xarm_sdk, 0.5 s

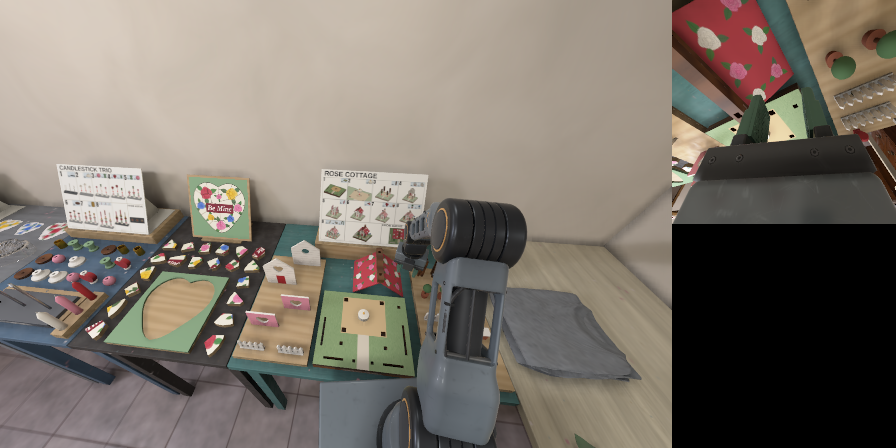R 504 -107 123, 6 -5 -100, -46 -89 2, 42. Base. Camera 24 164 766, 75 -3 -66, -4 -100 0
arm.set_servo_cartesian([504.5, -106.8, 122.5, 178.9, -4.3, -27.0])
arm.set_gripper_position(379)
base.move(0.0, 0.0, 0.0)

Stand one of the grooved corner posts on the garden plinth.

arm.set_servo_cartesian([565.2, -197.8, 129.3, 180.1, -0.3, -8.7])
